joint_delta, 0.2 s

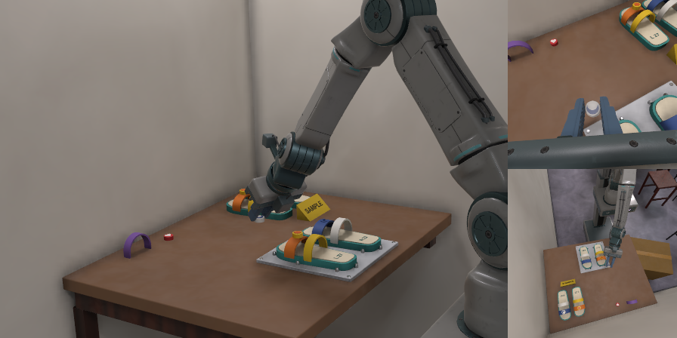R joints 23 35 6 111 34 -12 148, 654 -210 100, 64 -29 -71, -41 -91 0, 21. Torso joints 486. Base. Camera -275 1163 665, 54 -79 -27, -83 -55 -5

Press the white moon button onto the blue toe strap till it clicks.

R681515655499333528490479 B500500500
